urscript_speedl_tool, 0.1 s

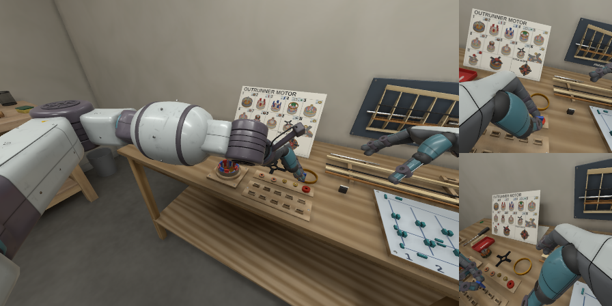R 414 259 367, -66 74 15, 24 1 97, 119, tips 21 -14 152, 30 130 154, 6 130 155. L 213 322 391, 66 75 -11, -14 -2 -99, 0, tips 21 -48 153, 25 -68 155, 9 -54 83. Base. Head 29 32. Camera 436, 0 54 84, 100 0 0

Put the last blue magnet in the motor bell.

speedl(in_tool([0.000, 0.000, 0.000, 0.00, 0.00, 0.00]), a=5) # right
rq_move(0) # right
set_thumb([0.000, 0.000, 0.000]) # right
set_index([0.000, 0.000, 0.000]) # right
set_middle([0.000, 0.000, 0.000]) # right
speedl(in_tool([-0.101, -0.072, -0.144, 0.48, 0.01, -0.54]), a=5) # left
rq_move(254) # left
set_thumb([0.000, 0.000, 0.000]) # left
set_index([0.000, 0.000, 0.000]) # left
set_middle([0.000, -0.002, -0.009]) # left
set_base([0.000, 0.000, 0.00])
set_head([0.00, 0.00])
